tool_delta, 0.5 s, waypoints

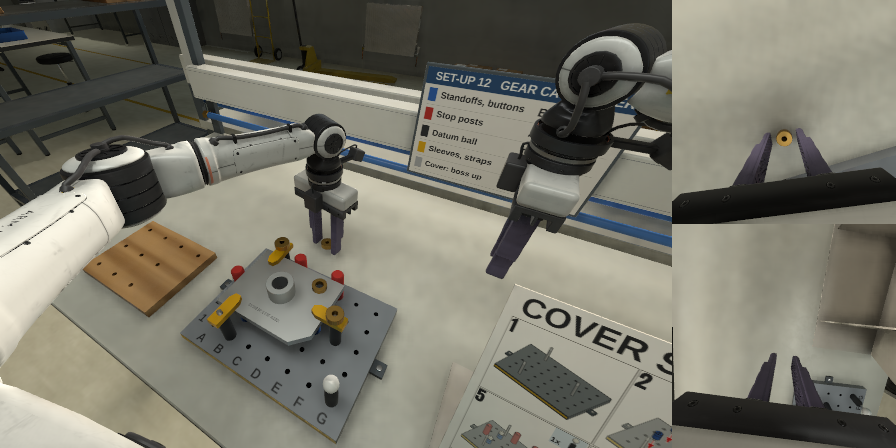R 242 330 285, 0 100 0, -51 0 -86, 27. L -21 483 471, 0 100 0, 77 0 -64, 45. Base. Camera 498, 0 67 74, 100 0 0

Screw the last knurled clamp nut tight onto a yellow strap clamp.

L500500499500500500455 B500500500
